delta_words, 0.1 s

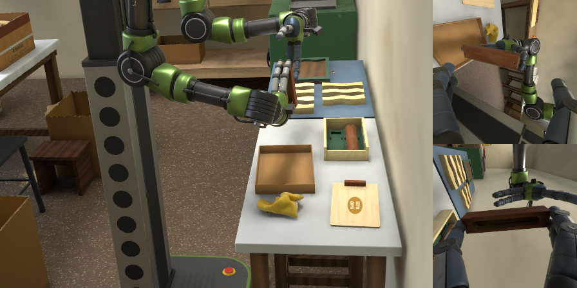R 158 594 1641, 35 -17 92, -13 -98 -13, 126, tips 0 -75 145, 12 76 145, -12 76 146. L 160 525 1701, -31 50 -81, -24 -86 -44, 126, tips 0 85 139, 12 -84 141, -12 -84 140. Base. Camera 826, -3 42 91, 100 7 0

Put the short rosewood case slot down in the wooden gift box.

R left 11 up 20 away 2 tipaway 11 tipright 4 close 8t500512505i500491504m500490504 L right 0t500500500i500500500m500500500 B500500500
